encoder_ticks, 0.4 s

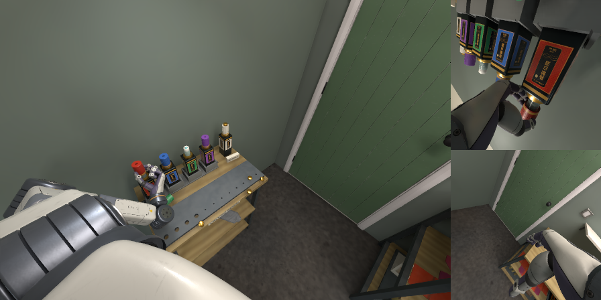R joints -1 142 -33 122 -32 7 163, 427 -456 392, 0 0 -100, 100 0 0, 96, tips 15 -12 123, 21 106 124, 4 106 125, -13 107 122, -28 104 102. L joints -13 66 -48 104 -55 -108 14, 298 581 218, -5 88 47, -96 -18 23, 33, tips 14 -20 124, 23 -70 125, 7 -66 125, -10 -43 56, -22 -42 51. Torso joints 849. Base. Head 32 44. Camera 120 44 764, 61 38 -69, 53 -85 0
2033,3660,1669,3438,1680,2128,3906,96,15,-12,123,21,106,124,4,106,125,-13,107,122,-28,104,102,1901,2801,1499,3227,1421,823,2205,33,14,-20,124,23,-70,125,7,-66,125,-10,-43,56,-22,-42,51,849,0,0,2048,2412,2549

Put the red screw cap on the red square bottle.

2033,3660,1668,3438,1680,2128,3905,96,15,-12,123,21,106,124,4,106,125,-13,107,122,-28,104,102,1909,2774,1493,3189,1409,836,2216,18,16,-43,119,22,-58,123,6,-56,122,-10,-43,56,-21,-41,52,849,0,0,2048,2412,2549
